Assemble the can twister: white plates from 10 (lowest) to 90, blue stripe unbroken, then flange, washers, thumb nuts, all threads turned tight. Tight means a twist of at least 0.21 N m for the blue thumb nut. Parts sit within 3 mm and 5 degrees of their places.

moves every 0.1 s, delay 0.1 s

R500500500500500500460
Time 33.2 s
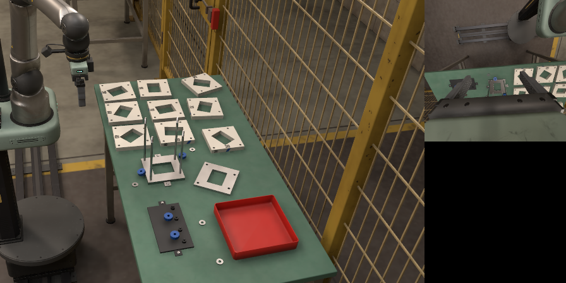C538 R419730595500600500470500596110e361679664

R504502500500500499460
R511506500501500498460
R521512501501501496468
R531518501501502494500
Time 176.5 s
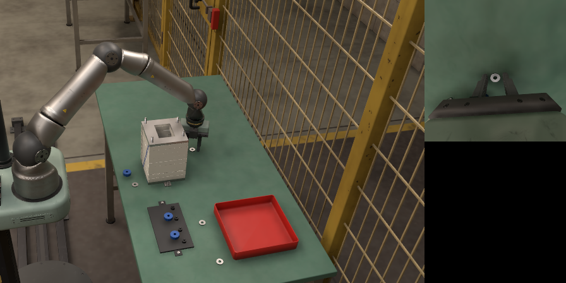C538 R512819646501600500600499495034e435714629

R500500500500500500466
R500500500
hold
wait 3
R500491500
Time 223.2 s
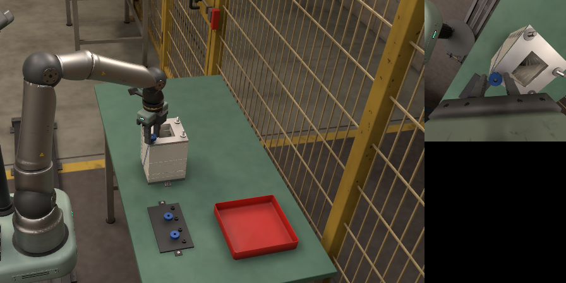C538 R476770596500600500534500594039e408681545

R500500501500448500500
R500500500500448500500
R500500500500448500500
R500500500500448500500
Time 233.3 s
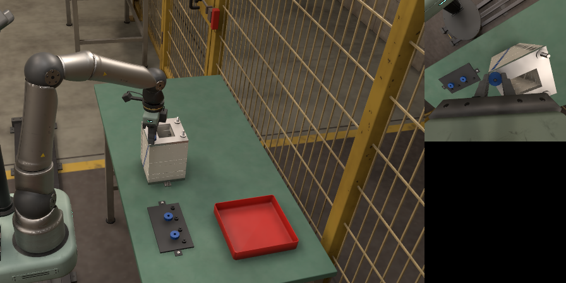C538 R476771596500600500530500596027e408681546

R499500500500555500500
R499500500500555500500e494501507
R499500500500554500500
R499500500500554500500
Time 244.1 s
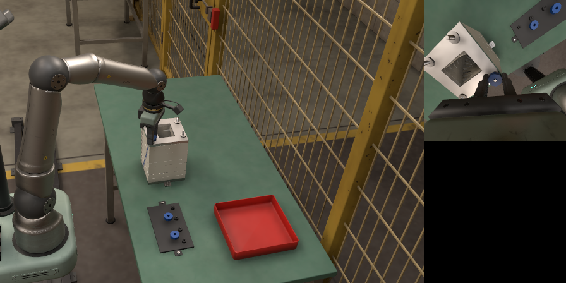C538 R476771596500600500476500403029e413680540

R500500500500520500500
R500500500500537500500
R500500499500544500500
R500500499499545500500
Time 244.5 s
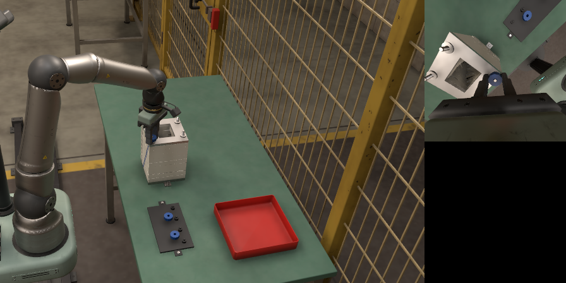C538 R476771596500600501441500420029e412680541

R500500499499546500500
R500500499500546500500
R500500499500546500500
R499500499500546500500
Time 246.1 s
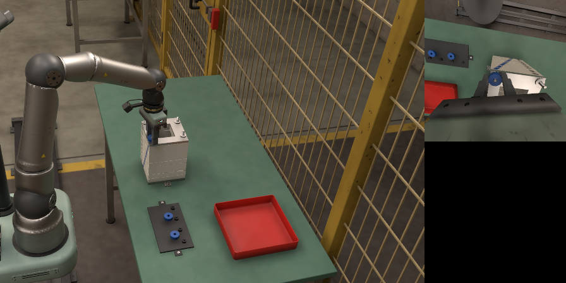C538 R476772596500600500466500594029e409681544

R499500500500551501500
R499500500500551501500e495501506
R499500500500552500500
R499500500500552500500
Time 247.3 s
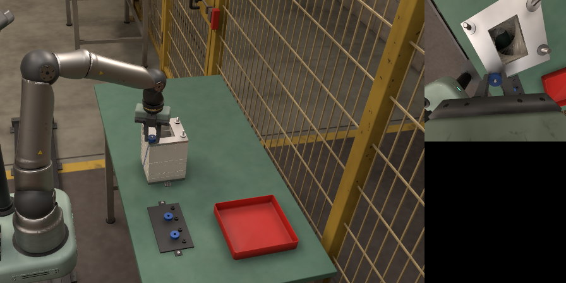C538 R476772596500600500600500492027e404682550

hold
R499500499500502500515
hold
hold
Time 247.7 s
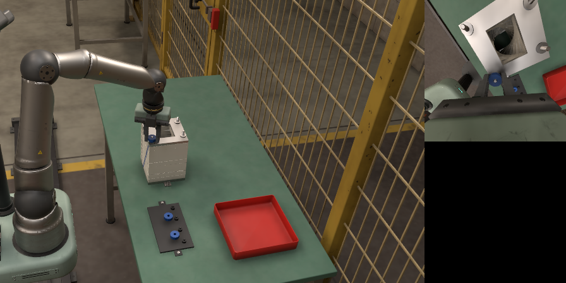C538 R476772596500600500600500490042e404682550

hold
hold
hold
R501495500
R500487500
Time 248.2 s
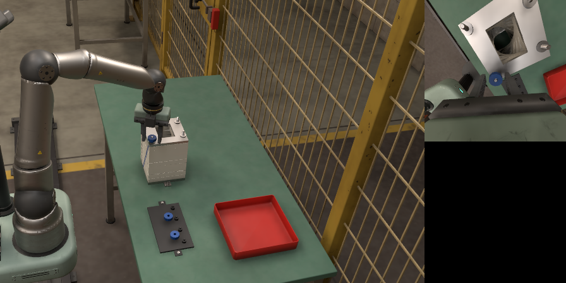C538 R476771596500600500599500490042e404682549

R500485500500499501500
R500488500499497500500
R501492501499493500500
R502493502499488500500
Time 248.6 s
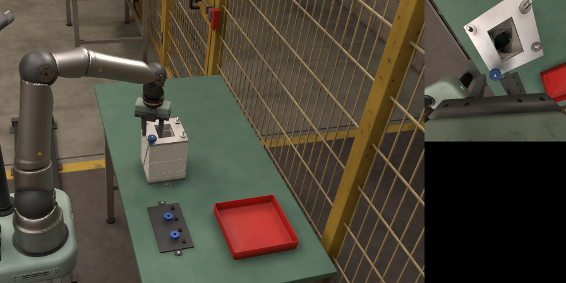C538 R476765596500600500600500495042e404681547

R505494505499483500500
R507495508498478500500
R509496511498473500500
R511496514498468499500
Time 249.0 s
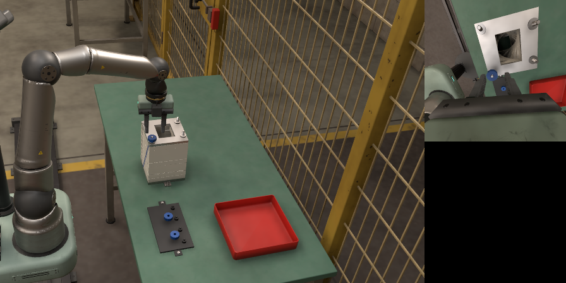C538 R479763600501600497596500528042e406682551

R514497515498466499500
R515498517498465499500
R515498518498465498500
R515498518498465497500e507507515
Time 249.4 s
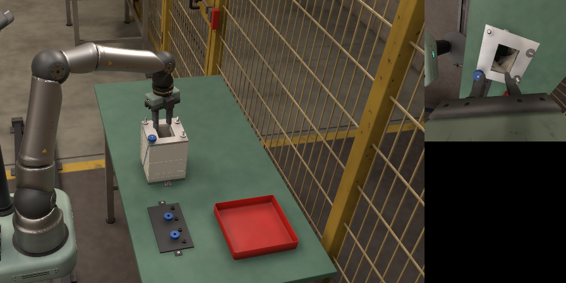C538 R485762607505600495568500574042e410685558

R516499519499464498500
R517500520499464498500
R517500519500465497500
R516500520500465497500
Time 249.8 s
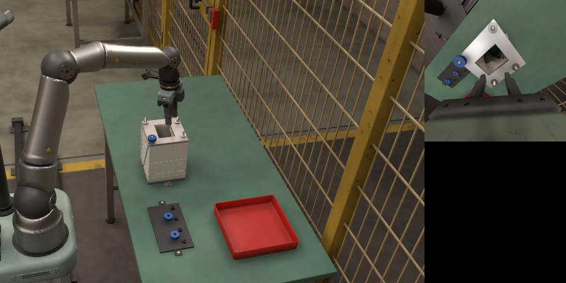C538 R493761616510599498519500598042e415689563

R516500520500464497500
R516501521500464497500
R516500521501465497500
R516500521502465498500
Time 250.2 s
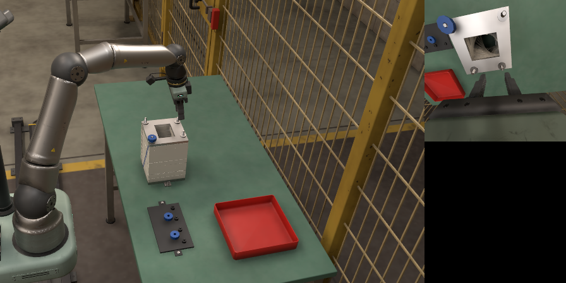C538 R500761625514599505465500594042e422692566

R515500520502465498500
R514502519502464497500
R512504518502464498500e516509504
R511505515502465498500
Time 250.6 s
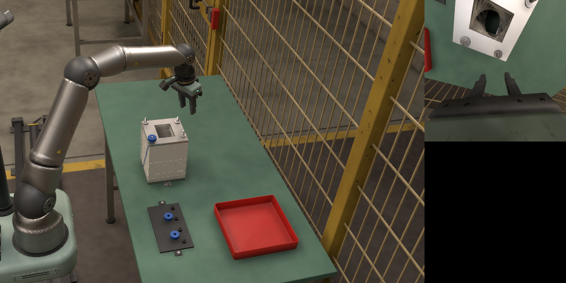C538 R506762633511598515421500561042e430695568

R508508513503465499500
R506510510503464499500
R504512509503464499500
R502515507503465499500
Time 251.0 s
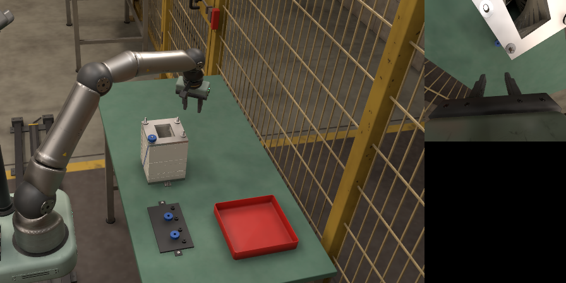C538 R509767639502597523401500510042e438699567

R501517504503465500500
R499519502503464501500
R497521500503464501500
R495523498503465501500
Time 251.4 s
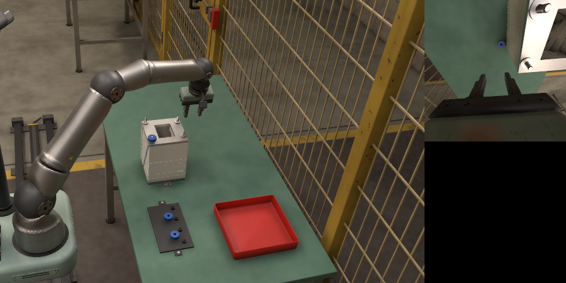C538 R508775640488596524410500457042e448705567

R494524496502465501500e516515503
R495524495502465502500e516517506
R495524496502465502500
R496524495502465502500
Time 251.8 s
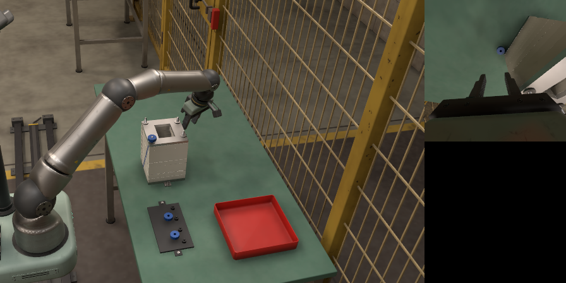C538 R506786638474595517445500416042e455712569

R495524494501466502500
R496524494500469502500
R496523495500473502500
R496523496500477502500
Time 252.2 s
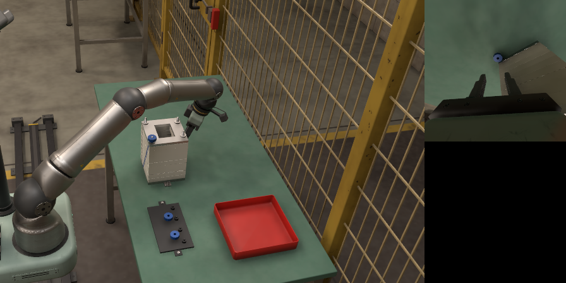C538 R504796635466594503491500400042e461721572

R496525495500482501500
R496528496500487501500
R497525496500492501500
R498519497
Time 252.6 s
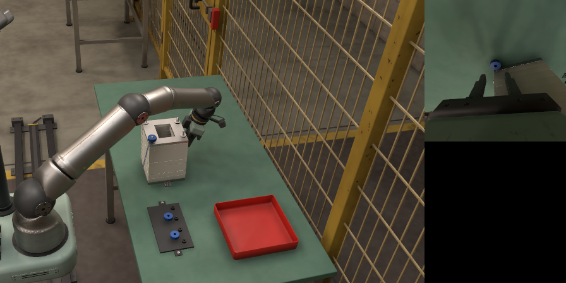C538 R502808633464593495512500401042e463726574

R498511498
R499505500
hold
hold
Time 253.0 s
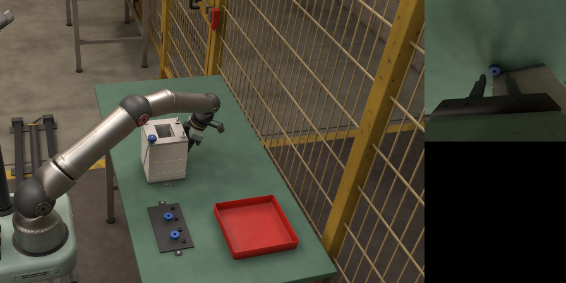C538 R502811633464593495512500401042e464727574

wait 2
R501506500
R501512501
R501514501
R500512501
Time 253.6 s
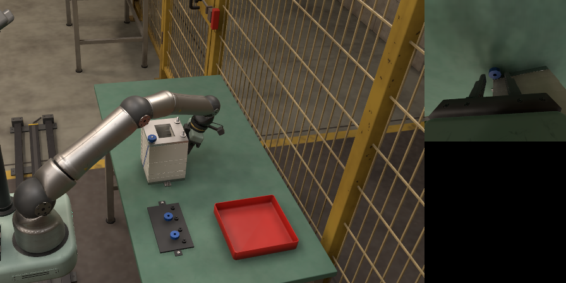C538 R502815633464593495512500401042e464729575

R500508500
R500505500
hold
hold
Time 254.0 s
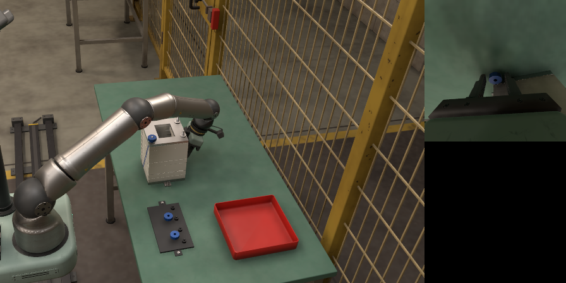C538 R502817633464593495512500401042e465730575

R500500500500500500460
R500500500500500500460
R500500500500500500469
hold
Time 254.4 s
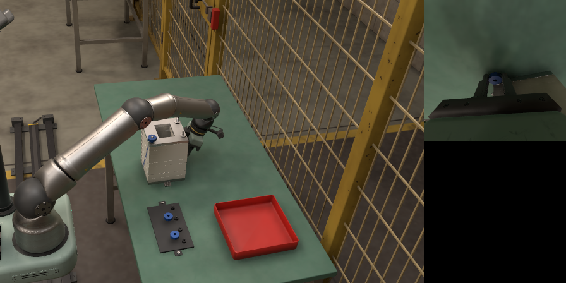C538 R502817633464593495512500401028e465730575

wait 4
R500491500
R501480501
R502466501
R502456502e491487498
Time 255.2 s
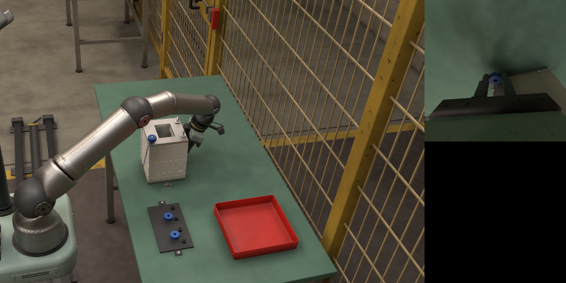C538 R503809634464593496512500401028e464727574

R502450502
R502448503
R503447502500500500500
R502447502
